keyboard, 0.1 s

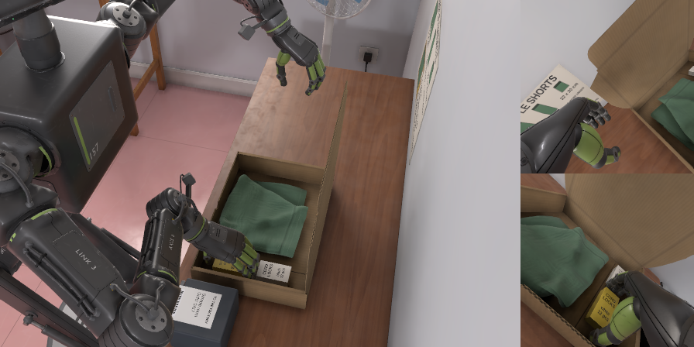R -65 1013 674, 5 100 0, 99 -5 -10, 80, tips 16 -1 124, 21 95 125, 4 94 126, -13 94 122, -28 95 107. L 86 788 1009, 0 100 1, -91 -1 42, 49, tips 15 -15 124, 21 -79 125, 4 -79 125, -13 -79 121, -28 -81 109. Base. Camera 1041, 0 73 68, 100 0 0

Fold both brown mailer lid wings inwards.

R> r3 L> x1
